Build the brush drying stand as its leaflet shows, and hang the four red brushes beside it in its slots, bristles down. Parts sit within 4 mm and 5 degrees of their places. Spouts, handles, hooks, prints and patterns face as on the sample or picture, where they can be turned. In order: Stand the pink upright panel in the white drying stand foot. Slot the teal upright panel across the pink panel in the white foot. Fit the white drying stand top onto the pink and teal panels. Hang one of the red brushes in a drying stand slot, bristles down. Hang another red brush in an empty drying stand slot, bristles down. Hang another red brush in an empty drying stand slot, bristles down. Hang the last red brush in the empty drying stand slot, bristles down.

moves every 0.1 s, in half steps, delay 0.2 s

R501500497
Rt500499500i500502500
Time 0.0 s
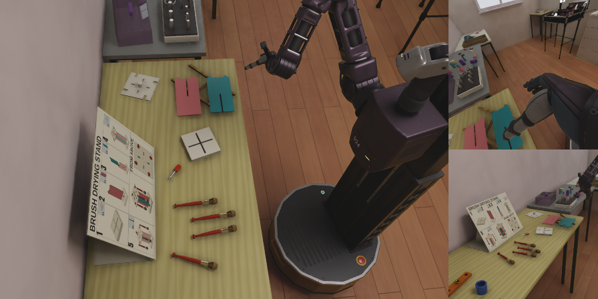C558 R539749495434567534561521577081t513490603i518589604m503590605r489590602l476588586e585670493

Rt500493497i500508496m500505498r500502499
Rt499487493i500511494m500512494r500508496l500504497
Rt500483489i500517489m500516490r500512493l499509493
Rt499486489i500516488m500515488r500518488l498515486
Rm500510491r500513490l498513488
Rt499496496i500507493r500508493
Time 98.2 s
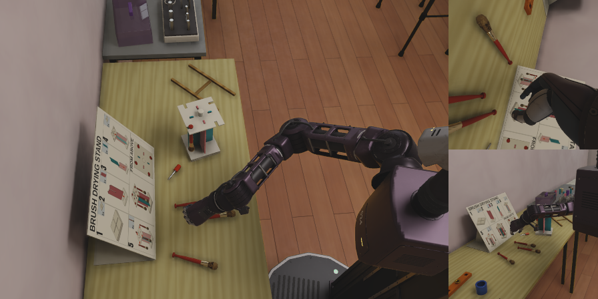C558 R490785367459578547441517421016t513520604i513559606m505537562r492534555l482532550e564743413

R502510442479484473500
R503512444478484472500
R504514448476484472500
R504518450476484472500
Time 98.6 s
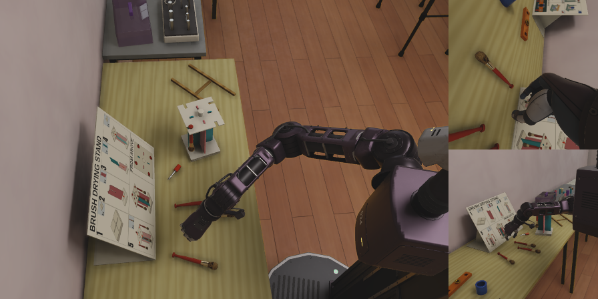C558 R491788354472591529454514412016t513520604i513559606m505537562r492534555l482532550e559741407

R504520456479484473500
R504522461479484473500
R504524469479486473500
R506524479482488477500
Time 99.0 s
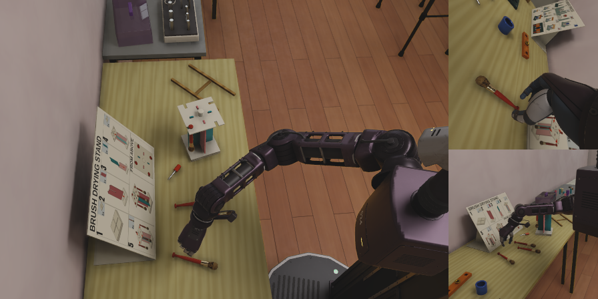C558 R491792345487598513466508406016t513520604i513559606m505537562r492534555l482532550e555741402

R506518487488490483500
R504508492
hold
hold
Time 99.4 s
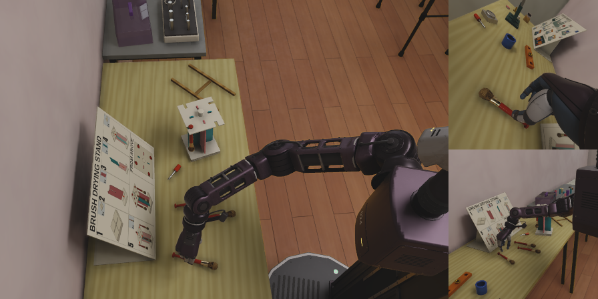C558 R493797340503600500475500403016t513520604i513559606m505537562r492534555l482532550e553742393

hold
R502510499
R502520499
R503532497
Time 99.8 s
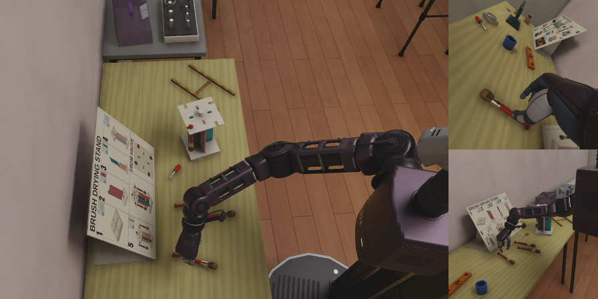C558 R493798340503600499475500403016t513520604i513559606m505537562r492534555l482532550e552742392

R501540497499500503500
R501536497
R501528497
R502520499
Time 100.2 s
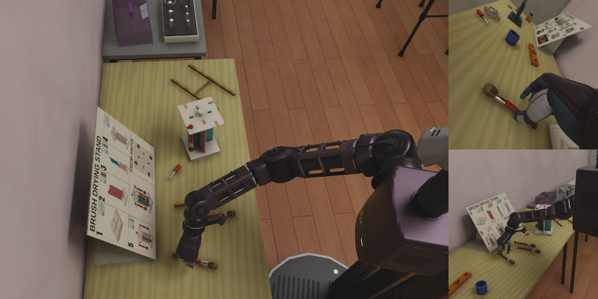C558 R493805339502600499476499403016t513520604i513559606m505537562r492534555l482532550e553745389

R504518499t500505500i500494500
R501514497
R501508497t500505500i500494500
Rt500504500i500493500
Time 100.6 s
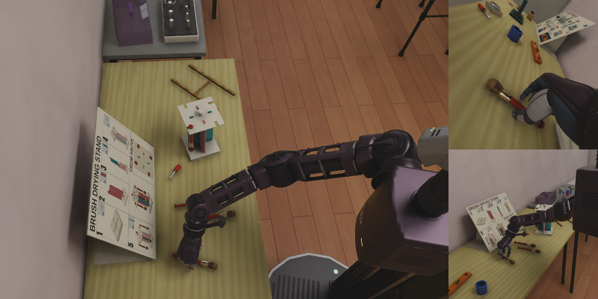C558 R493809340502600499476499403010t513523604i513555606m505537562r492534555l482532550e553746386

R502500499t500504500i501494500
Rt500504500i501493500
Rt500501500
Rt500505498i501493497m500500499
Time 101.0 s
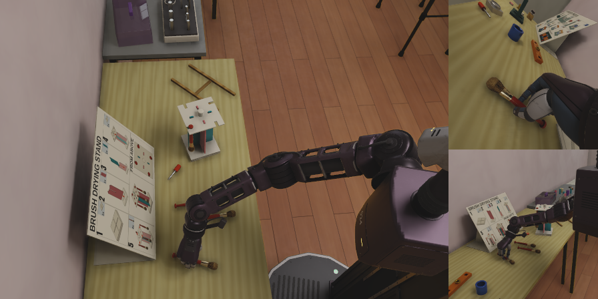C558 R493810340502600499476499403004t513527605i513549606m505537562r492534555l482532550e553746386

Rt501510497i502489495m500500497r500500498l500501498
Rt501513496i502488495l501500498
Rm500500497r500500497l501500498
R501494497t501513496m500500497l501500498
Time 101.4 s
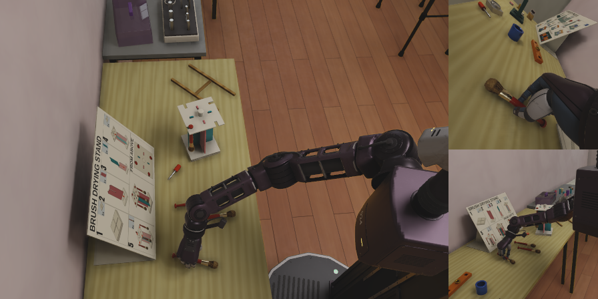C558 R493810340502600499476499403003t513527604i514547605m505537560r492534554l482533549e553746386

R501488497r500500498
R501472497m500500497r500500498l500500498
R502458499e495484529
R502452499t502512496m500500498r500500498l500500498
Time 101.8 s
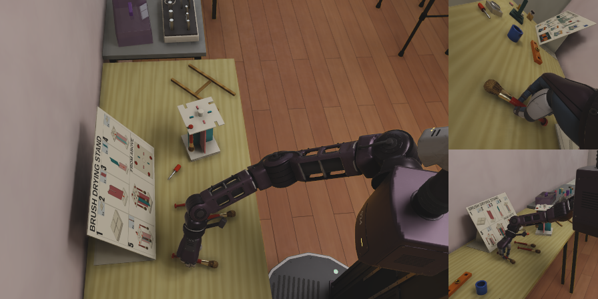C558 R493808339502600499476499403003t512527604i514548606m505537557r492534552l483533547e553745387

R502456499m500500498r500500498
R501470497
hold
Rm500501498r499501499l500501499
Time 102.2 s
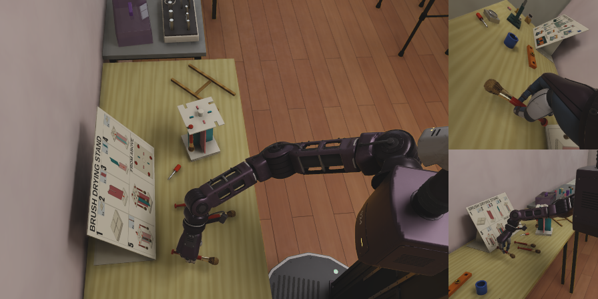C558 R493799340502600499476500403002t513528604i514548606m505537555r492534549l482533545e553742393

hold
R503496501501502502500
R501476516506502511500
R502456537509502522500t502512496r500501499l500501499
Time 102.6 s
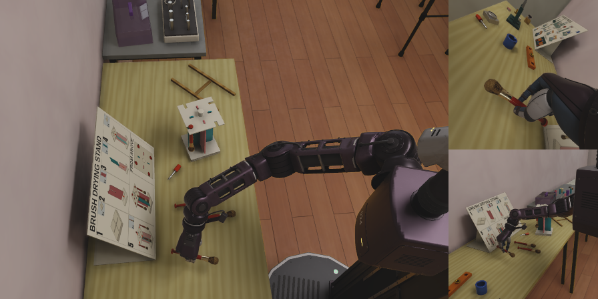C558 R493798340502600499475499403003t513528604i514548606m505538553r491534548l482534544e553742394

R505450559511502532500
R512454574512504536500
R516462581512504536500
R519466582512502536500
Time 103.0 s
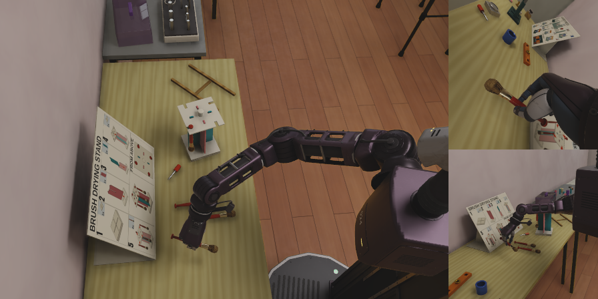C558 R493790350484599506473501404003t513528604i514548606m505538552r492535547l482535543e556740405

R520472586512502536500
R521476588512504536500
R521480590511506534500
R524484591512506536500
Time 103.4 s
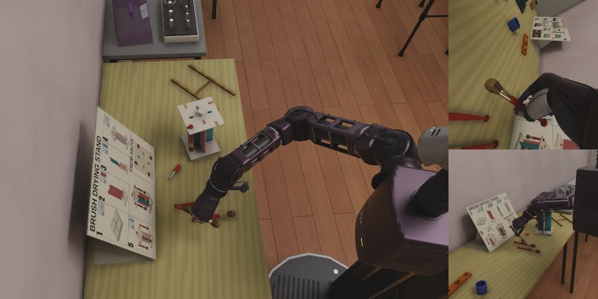C558 R496783371456589516470502405003t513528604i514548606m505538552r492535547l482535543e573738426

R524486591514508535500
R524490591514508535500
R523492589514508535500
R523494587516510535500
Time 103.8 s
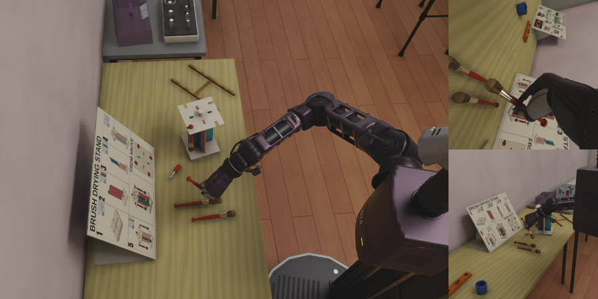C558 R500779391437573526464503407003t513528604i514548606m505538552r492535547l482535543e590735437

R521498582515510533500
R520500580515510533500
R519502576516510535500
R518504572518512534500
